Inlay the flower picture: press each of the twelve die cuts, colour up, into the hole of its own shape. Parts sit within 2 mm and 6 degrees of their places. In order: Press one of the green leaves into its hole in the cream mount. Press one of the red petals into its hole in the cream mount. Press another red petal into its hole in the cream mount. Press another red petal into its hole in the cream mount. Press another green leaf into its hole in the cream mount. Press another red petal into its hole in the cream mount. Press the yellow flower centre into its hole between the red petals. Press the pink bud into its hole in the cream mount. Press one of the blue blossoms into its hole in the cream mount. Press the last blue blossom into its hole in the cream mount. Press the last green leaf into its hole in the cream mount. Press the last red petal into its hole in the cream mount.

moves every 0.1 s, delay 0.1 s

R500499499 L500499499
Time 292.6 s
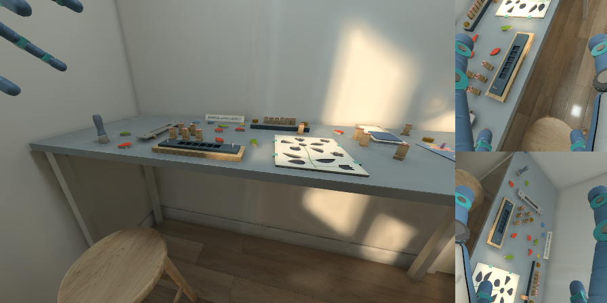C523 R525440295432552552549479585126t500427623i572500623m500572623r428500623e611463275 L439490313574560531556469424126t500573623i573500623m500427623r427500623e359497251 E508523

E490505
E467518
E441532
E429538
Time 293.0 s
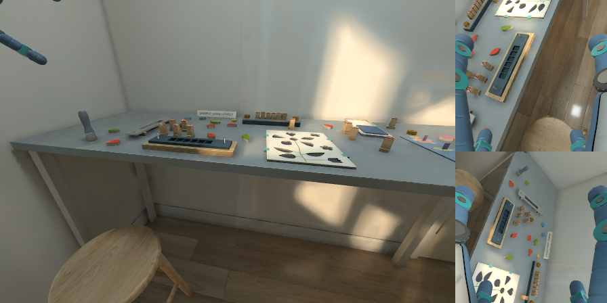C527 R518438297427552544539479590126t500427623i572500623m500572623r428500623e604462287 L429489306570560539565469430126t500573623i573500623m500427623r427500623e357495235 E502527

E440532
hold
hold
hold
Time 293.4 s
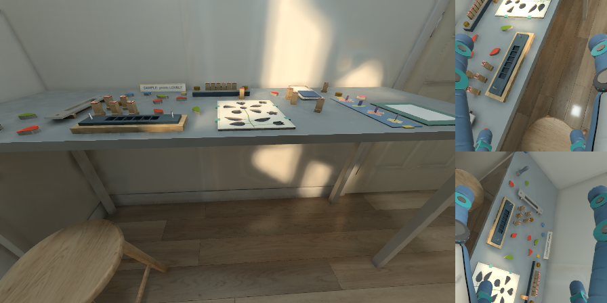C533 R503436299420552529520479596126t500427623i572500623m500572623r428500623e590459307 L414486290561560552577469445126t500573623i573500623m500427623r427500623e358493206 E490533

hold
hold
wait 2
R500496499e502496499 L500496499
R500490498e508486496 L500490499e501494501
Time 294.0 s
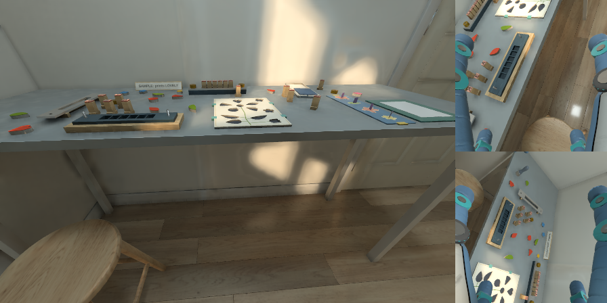C533 R502436299419552528520479596126t500427623i572500623m500572623r428500623e589459308 L414486290561560552578469445126t500573623i573500623m500427623r427500623e358493205 E490533

R501482498e512476494 L500482499e501488502
R501476499e511471493 L500476499e501481502
R500472499e508469494 L500472499e500477502
R500474499e506472495 L500474499e500479502
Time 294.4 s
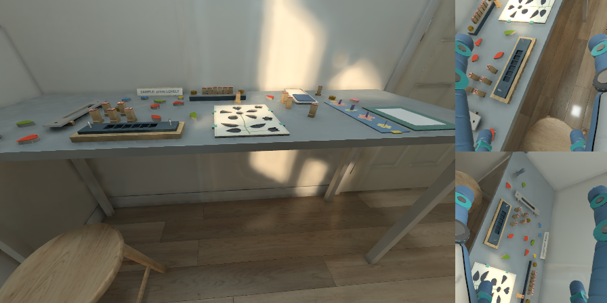C533 R502434299419552528520479596126t500427623i572500623m500572623r428500623e594455305 L414485290561560553578469445126t500573623i573500623m500427623r427500623e358493206 E490533

R500478500e505477496 L500478500e501481501
R500479500e505477496 L501479500e501481500
R500480499e506477496 L501480499e501481499
R500484499e507481496 L500484499e501484497
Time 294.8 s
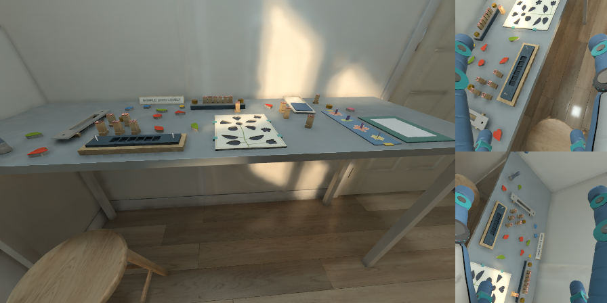C533 R502434299419552528520479596126t500427623i572500623m500572623r428500623e596453303 L414485290561560553578469445126t500573623i573500623m500427623r427500623e358493207 E490533

Re506488497 Le501491498
hold
R500499500
hold
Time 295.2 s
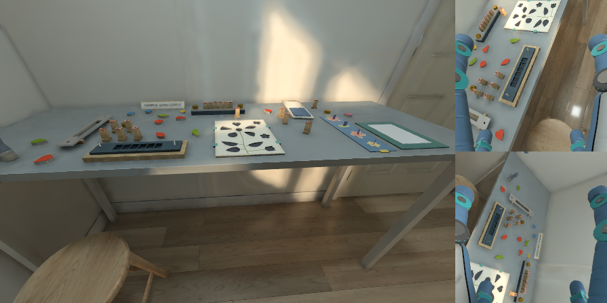C533 R502436300419552528520479596126t500427623i572500623m500572623r428500623e598453303 L414487290561560552578469445126t500573623i573500623m500427623r427500623e359494206 E490533

hold
R505510505495506501500t500502500i498500500m500498500r502500500 L503500503499496499500t500497500i497500500m500503500r503500500
R510524511490513503500t500511500i489500500m500489500r511500500 L506504508497491498500t500489500i489500500m500511500r511500500
R515536517486519504500t500512500i488500500m500488500r512500500 L510507512496486497500t500488500i488500500m500512500r512500500
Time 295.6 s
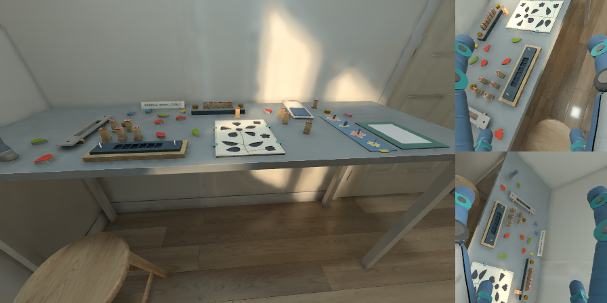C533 R504441302421553532529486595124t500431624i568500624m500568624r432500624e601456302 L415488292558560555581467451123t500568623i568500624m500432624r432500624e358493207 E490533

R517543520483523505500t500510499i489500499m500490499r510500499 L511508514496483496500t500490500i489500500m500511500r511500500
R517547521482524507500t500507499i490500499m500490499r510500499 L511509515496482495500t500493500i489500500m500511500r511500500
R517547522483525508500t500506500i489500500m500489500r511500500 L511510516496482495500t500495500i489500500m500511500r511500500
R518547523484526509500t500505500i488500500m500488500r512500500 L511510516496482495500t500495500i489500500m500511500r511500500
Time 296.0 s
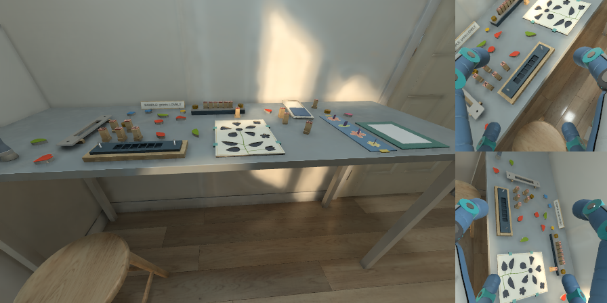C533 R512462312430556545561514578097t500444623i554500623m500554623r446500623e610468299 L419492299546560565588459476097t500556624i554500624m500446624r446500624e358491210 E490533

R518547522484526510500t500506500i488500500m500488500r512500500 L511510515497482494500t500494500i489500500m500511500r511500500e505507519
R518547521485525511500t500507500i488500500m500488500r512500500 L512509515498482493500t500493500i489500500m500511500r511500500e508514522
R518547522486525511500t500508500i488500500m500488500r512500500 L511510515498482493500t500492500i488500500m500512500r512500500
R517547522487526512500t500509500i495500500m500495500r505500500 L511510515498482493500t500491500i495500500m500505500r505500500
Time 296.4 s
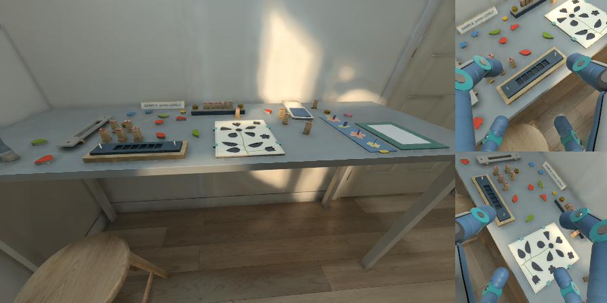C533 R519481321439557555579537549078t500450623i542500623m500542623r458500623e616479295 L424497305535559573587451498079t500550624i543500624m500457624r457500624e360494217 E490533

R516545521488525513500t500509500i495500500m500495500r505500500 L511509515499483493500t500491500i495500500m500505500r505500500
R514537517490521511500t500511500m500497500r503500500 L509507512500486494500t500489500i496500500m500504500r504500500
R510525512494515508500t500506499i487500497m500487497r513500497 L506505508500490496500t500497499i492500498m500508498r508500498
R505512506497508504500t500502500i498500500m500498500r502500500 L503502504500495498500t500487496i478500493m500522493r522500493
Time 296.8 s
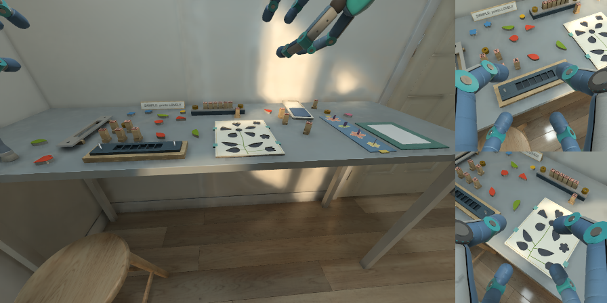C533 R526500330451558565582557511057t500463623i533500623m500534623r466500623e618497288 L428501312522557579580443519059t500537623i535500623m500465623r465500623e366502228 E490533

Rt500506499i492500498m500492498r508500498 Lt500495499i495500499m500505499r506500499
Rt500502500i505500501m500504501r496500501 Lt500499501i506500502m500494502r494500502
R500498499i504500501r496500501 Li511500503m500489503
Rt500499501
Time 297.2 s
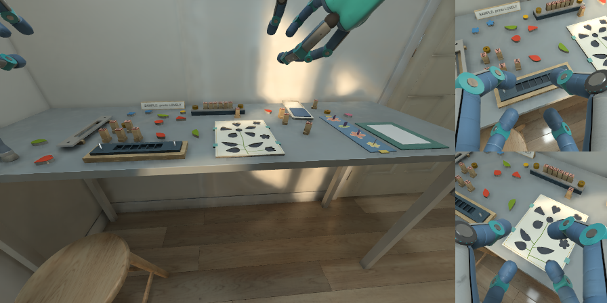C533 R526502331452558566581558509053t500466622i532500623m500532623r468500623e618498288 L428501312522557579579442520052t500534623i532500623m500468623r468500623e366503229 E490533

Lr497500500
R500497499 L499498498
hold
L500498499
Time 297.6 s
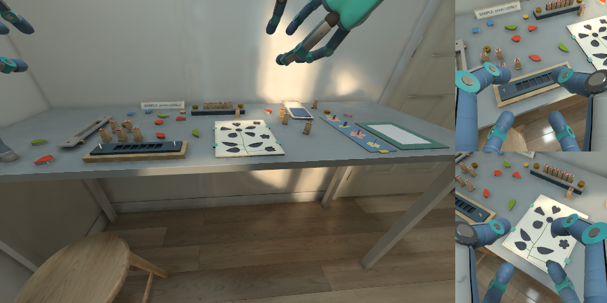C533 R526501330452558566581557509055t500465623i534500623m500534623r466500623e618497288 L428501312522557579579442520055t500535623i534500623m500466623r465500623e366503229 E490533

R500498499
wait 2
B502500497
B510500487
B520499471
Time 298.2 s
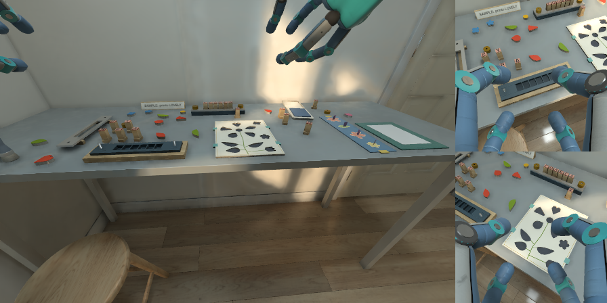C533 R526501330452558566581557509055t500465623i534500623m500534623r466500623e619497289 L428501312522557579579442520055t500535623i534500623m500466623r465500623e366503231 E490533

L501500503 B529499456
R502500502 B537498445
B544496437
B549495433
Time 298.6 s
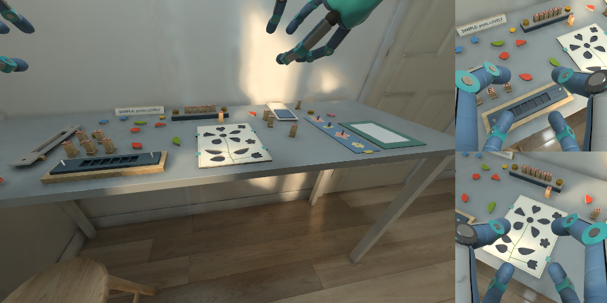C533 R527501330452558566581557509055t500465623i534500623m500534623r466500623e620497288 L428501312522557579579442520055t500535623i534500623m500466623r465500623e367503236 E490533

B552494434
L501499500 B552492438
B548491447
B543489461
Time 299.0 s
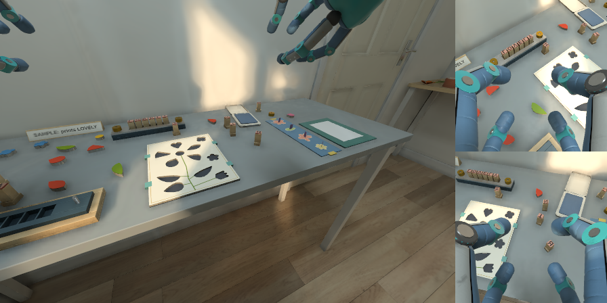C533 R527501330452558566581557509055t500465623i534500623m500534623r466500623e620497287 L428501312522557579579442520055t500535623i534500623m500466623r465500623e366503235 E490533

B537488473
L499499499 B529486485
R499499499 L499498498 B519485498
B510484513
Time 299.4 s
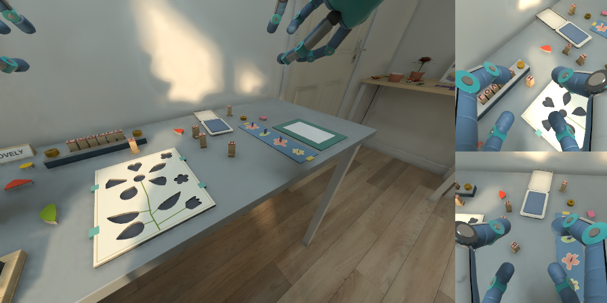C533 R527501330452558566581557509055t500465623i534500623m500534623r466500623e619497287 L428502312522558579579442520055t500535623i534500623m500466623r465500623e367503229 E490533

B506484523
B509485526
L500499500500499500500 B514486538
B518487560
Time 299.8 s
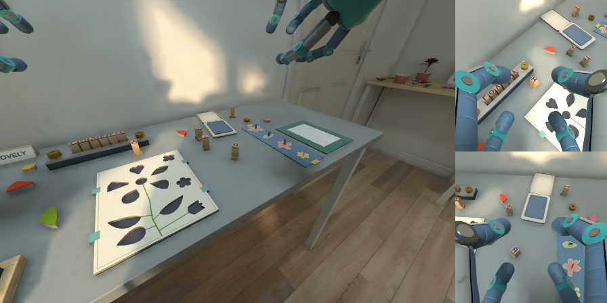C533 R526501330452558566581557509055t500465623i534500623m500534623r466500623e617497290 L428501312521557579579442520055t500535623i534500623m500466623r465500623e366503229 E490533

R498499500 B520488578
L499499499 B522490590
R499499500 B525492596
L499499500 B526494598
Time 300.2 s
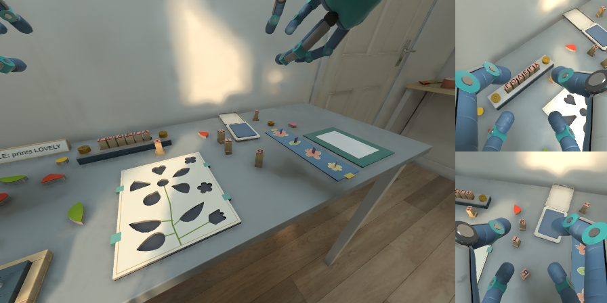C533 R526501331452558566581557509055t500465623i534500623m500534623r466500623e618497288 L428501312521557579579442521055t500535623i534500623m500466623r465500623e366503229 E490533

R499499501 B525496599
L499499499 B523498589
B520501571
R501499499 L501499500 B516503555
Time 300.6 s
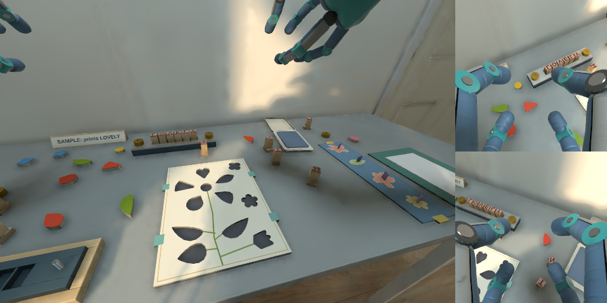C533 R526501331452558566581557509055t500465623i534500623m500534623r466500623e616497292 L427501312521557579579442521055t500535623i534500623m500466623r465500623e366503226 E490533

B512505537
L501499500 B507507517
R501498499
R502498497 L502497498
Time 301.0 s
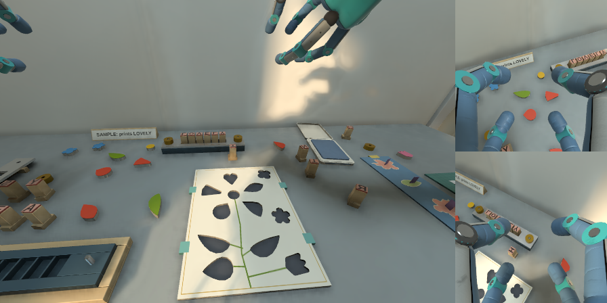C533 R526501330452558566581557509055t500465623i534500623m500534623r466500623e618497288 L428502312521557579579442521055t500535623i534500623m500466623r465500623e366503228 E490533

hold
hold
hold
R501498499
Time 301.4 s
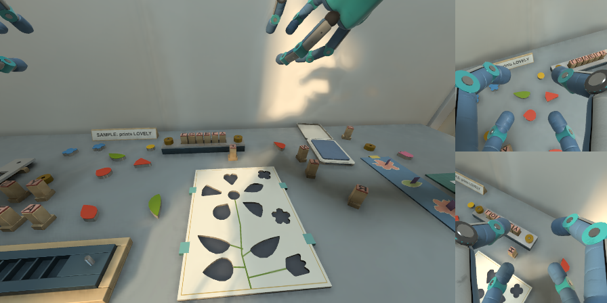C533 R526501330452558566581557509055t500465623i534500623m500534623r466500623e618497288 L428501312521557579579442521055t500535623i534500623m500466623r465500623e366503229 E490533

hold
hold
hold
R502506503497494497500t500505500i495500500m500495500r505500500 L500506503496507501500t500498500i499500500m500501500r501500500 B500500500
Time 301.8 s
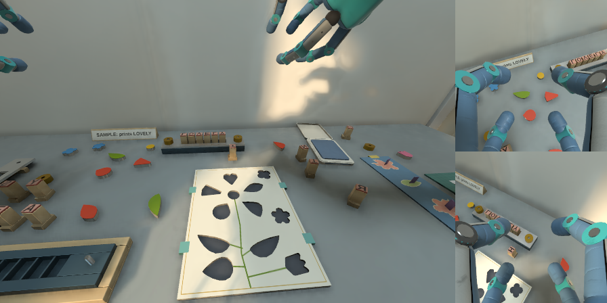C533 R526501330452558566581557509055t500465623i534500623m500534623r466500623e618497288 L428501312521557579579442521055t500535623i534500623m500466623r465500623e366503229 E490533

R504514506494488494500 L500514507492514503500t500491498i488500497m500512497r512500497
R506521510491484492500t500505500i495500500r505500500 L499520511489519505500t500496500i497500500m500503500r503500500
R508526513490481490500t500507498i490500497m500490498r510500497 L499524514488523506500t500492498i490500498m500510498r510500498
R508528514490478488500t500501500i499500500m500499500r501500500 L500526516487525508500t500483494i478500491m500522491r522500491
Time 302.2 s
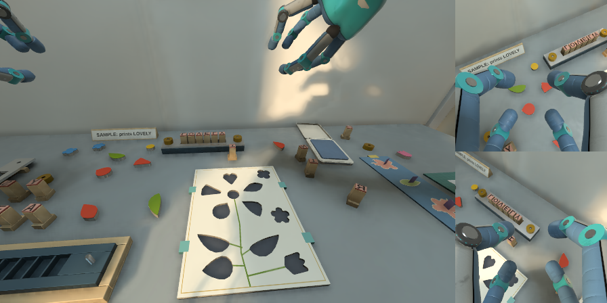C533 R528509334447569550584551519045t500471623i529500623m500529623r471500623e622494286 L428509315534568565585449510044t500529623i529500622m500471622r471500622e366499232 E490533

R507527512491478487500 L501526515488526509500t500502501i502500501m500498501r499500501
R507527512492478487500r497500501 L501527515489526511500r492500503
R506528512494478486500 L501527515490526512500t500510503
R507528512495478485500 L501527515491526513500
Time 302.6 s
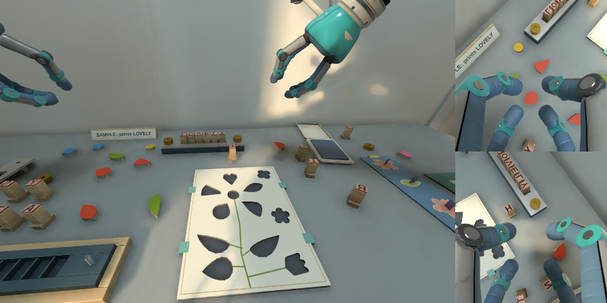C533 R532522339450584522583539541043t500472623i528500623m500528623r472500623e617491291 L428522322542583535591461483040t500528623i526500622m500474622r474500622e372497245 E490533

R507528512496478485500 L501527514492526513500
R506527512497478484500 L502527514494526514500
R506527511499478484500 L502527514496525515500
R506527511500478484500 L502527514497525516500
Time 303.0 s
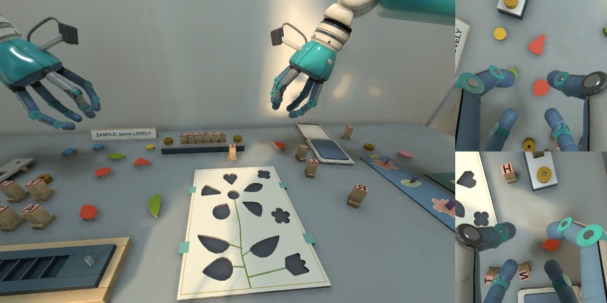C533 R535535344466594503572524565044t500471623i529500623m500529623r471500623e607491297 L429534328533594510584475452045t500529623i530500623m500470623r471500623e382494259 E490533

R506528511501479484500 L502527514498526516500
R506528511503479484500 L502528514500526516500
R506527510503479485500 L502527512502524515500
R504521508503483488500 L501521509502520513500
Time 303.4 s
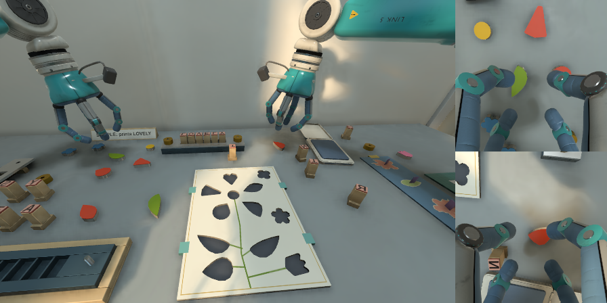C533 R538548349489599497551508586044t500471623i529500623m500529623r471500623e596491302 L429547334511599499564492423045t500529623i530500623m500470623r471500623e395493269 E490533

R503515506503488492500 L501514507502515509500
R502507503502494496500 L501506503502508505500
R501501500501498499500
hold
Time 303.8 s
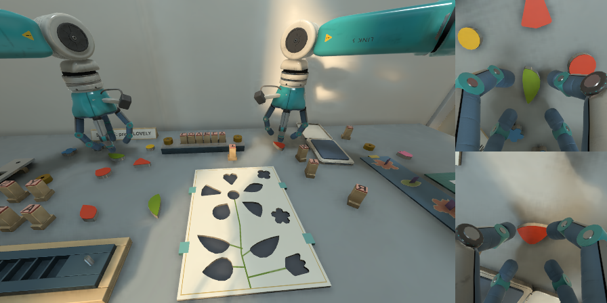C533 R540554351500600499538501593044t500471623i529500623m500529623r471500623e592492303 L429553336499600500548500412045t500529623i530500623m500470623r471500623e399493271 E490533

hold
R500502499 L500503500500499499500
R500506500501501500500 L499507501
R499511500 L499511500
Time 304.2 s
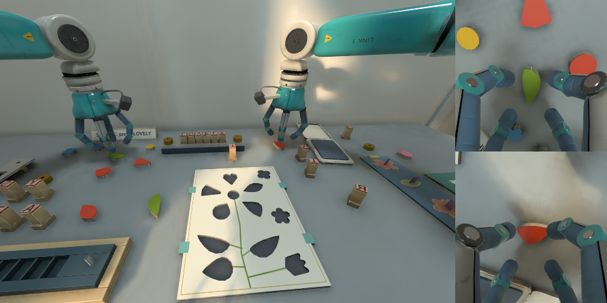C533 R540555351500600500538500593044t500471623i529500623m500529623r471500623e592493303 L429554337500600500549500413045t500529623i530500623m500470623r471500623e399494271 E490533

R499513500 L500513500
R500512499 L500512500
R500508499 L501508499
R500503499 L500503499
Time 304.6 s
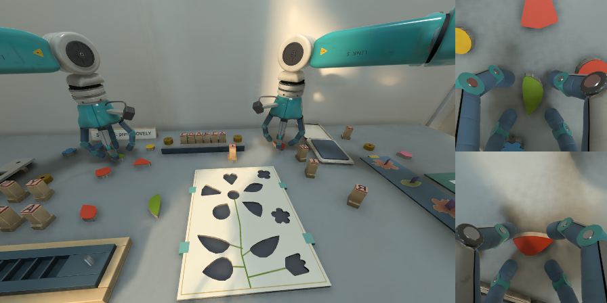C533 R539561351500600500538500592044t500471623i529500623m500529623r471500623e591495302 L429560337500600500549500413045t500529623i530500623m500470623r471500623e400497271 E490533

hold
hold
hold
L500499499
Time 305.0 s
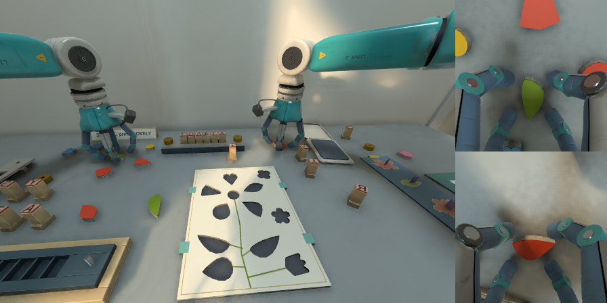C533 R539562351500600500538500592044t500471623i529500623m500529623r471500623e591495302 L428561337500600500549500413045t500529623i530500623m500470623r471500623e401497271 E490533

L500501499
L500503499
L500504499
L500503499
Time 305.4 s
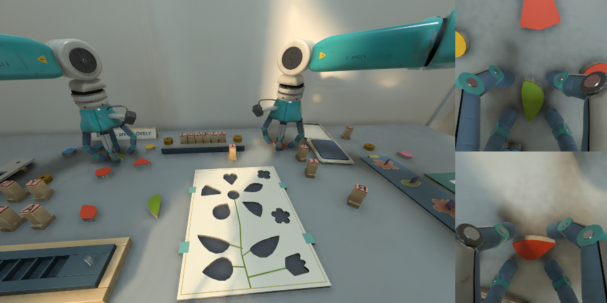C533 R539562351500600500538500592044t500471623i529500623m500529623r471500623e591495302 L428562337500600500549500413045t500529623i530500623m500470623r471500623e401497271 E490533

L501503499
L501503499
L500498499
hold
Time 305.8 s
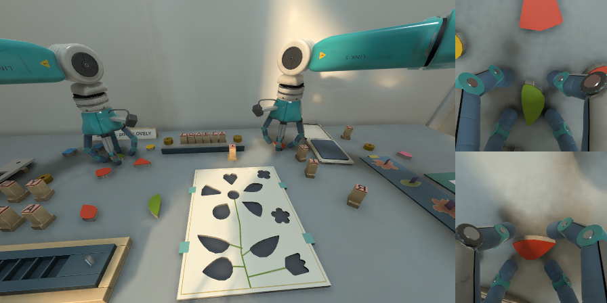C533 R539561352500600501538500592044t500471623i529500623m500529623r471500623e591495303 L428563337500600500549500413045t500529623i530500623m500470623r471500623e401498271 E490533

hold
hold
hold
hold
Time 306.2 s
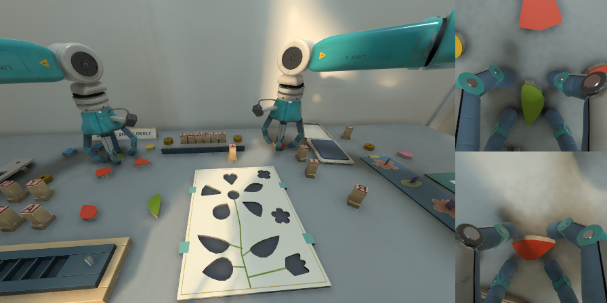C533 R539561351500600500538500592044t500471623i529500623m500529623r471500623e591495302 L428563337500600500549500413045t500529623i530500623m500470623r470500623e401498271 E490533

hold
R500500499
R500502499
R500504499
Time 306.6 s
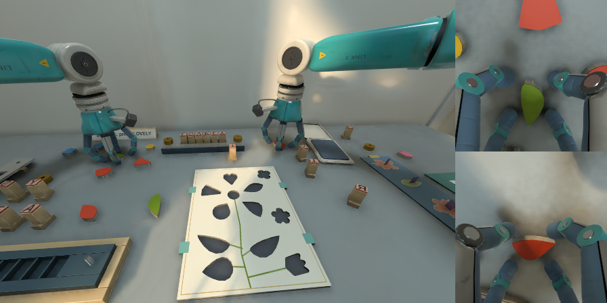C533 R539562351500600500538500592044t500471623i529500623m500529623r471500623e591496302 L428563337500600500549500413045t500529623i530500623m500470623r470500623e401498271 E490533

R500504499
R500503499
R500503500
R500498499
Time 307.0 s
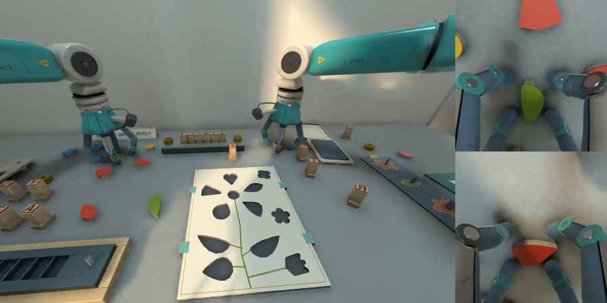C533 R539564352500600500538500592044t500472623i529500623m500529623r471500623e590496302 L428563337500600500549500413045t500529623i530500623m500470623r470500623e401498271 E490533

hold
hold
hold
hold
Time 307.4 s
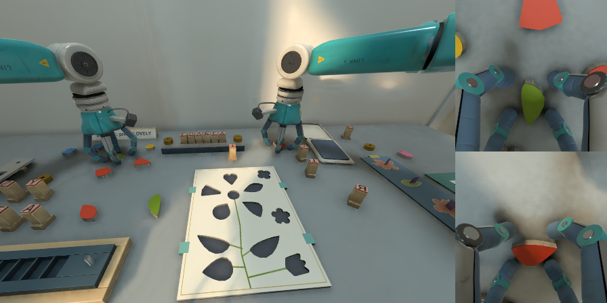C533 R539563351500600500538500592044t500471623i529500623m500529623r471500623e591496302 L428563337500600500549500413045t500529623i530500623m500470623r470500623e401498271 E490533

hold
R501499500 L500498500t500496500i496500500m500505500r505500500
hold
Lt500496500i495500500r505500500
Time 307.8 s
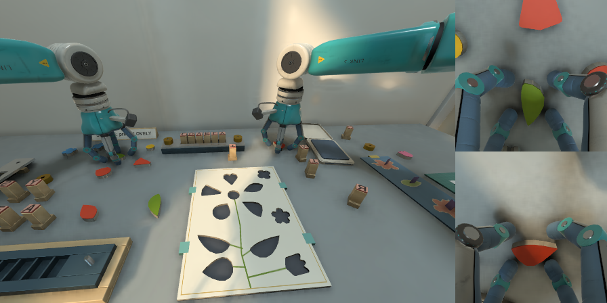C533 R539563351500600500538500592044t500471623i529500623m500529623r471500623e591496302 L428563337500600500549500413042t500527623i528500623m500472623r472500623e401498271 E490533

L500498499t500496500i495500500m500505500r505500500
Lt500496500i495500500m500505500r505500500
Lt500496500i495500500m500505500r505500500
Lt500496500i495500500m500505500r505500500
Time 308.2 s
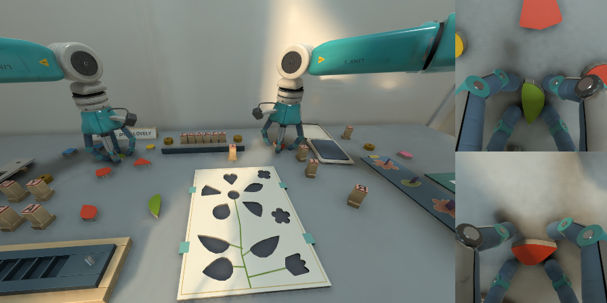C533 R539563351500600500538500592044t500471623i529500623m500529623r471500623e591496302 L428563337500600500549500413032t500523623i523500623m500477623r477500623e401498271 E490533

Lt500496500i495500500m500505500r505500500
Lt500496500i495500500m500502500r501500500
L500499499t500499499i497500498m500503498r504500498
Lt500495498i491500496m500509496r510500496
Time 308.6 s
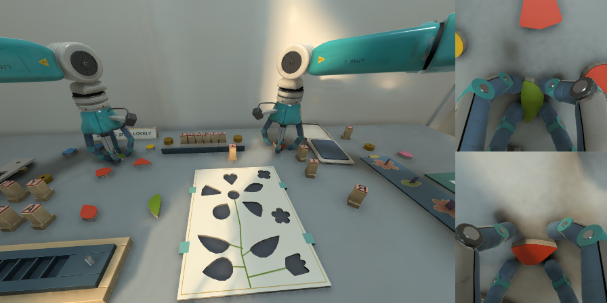C533 R540563352500600500538500592044t500471623i529500623m500529623r471500623e591496302 L428563337500600500549500413026t500519623i520500624m500480624r480500624e401498271 E490533

Lt500491496i486500493m500514493r515500493
Lt500490495i485500493m500515493r516500492
hold
L501496498i487500494m500513494
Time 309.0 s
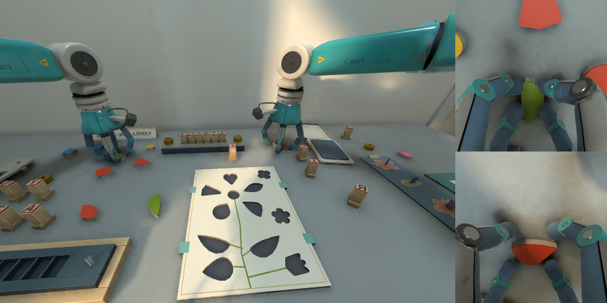C533 R540563351500600500538500592044t500471623i529500623m500529623r471500623e591496302 L428563337500600500549500413023t500518623i518500623m500482622r481500623e401498271 E490533

L505485495r515500493
L511474491
L525476479
Rt500500499 L540485466500501500500
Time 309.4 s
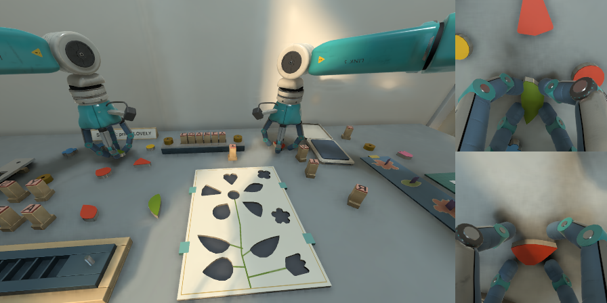C533 R540563351500600500538500592044t500471623i529500623m500529623r471500623e591496302 L430557335500600500549500413023t500518622i518500623m500482622r481500623e399496270 E490533

L546493460
L548497460
Rt500500501 L548498460
Rt500500501 L548498460e515514502
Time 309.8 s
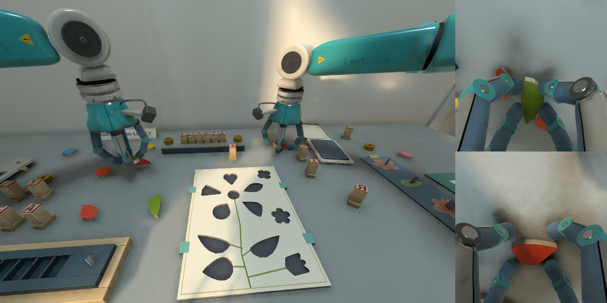C533 R540564351500600500538500592044t500471622i529500623m500529623r471500623e591496302 L452554317500600501549500413023t500518622i518500623m500482622r481500623e398498269 E490533

L548499460
L548499460499500500500
L547499460
L548499460
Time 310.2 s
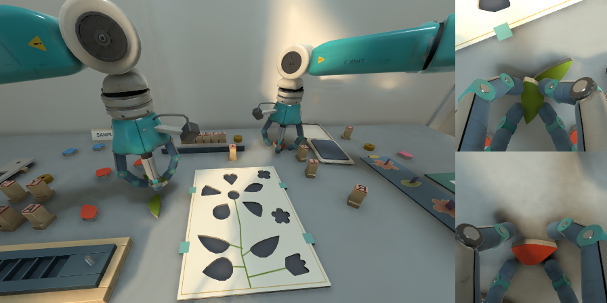C533 R540564351500600500538500592044t500471623i529500623m500529623r471500623e591496302 L473553300500600500549500413023t500518622i518500623m500482622r481500623e408504271 E490533

L547500460e535514504
L545501462e537514502
L536504469e531512500
L525507479500501500500
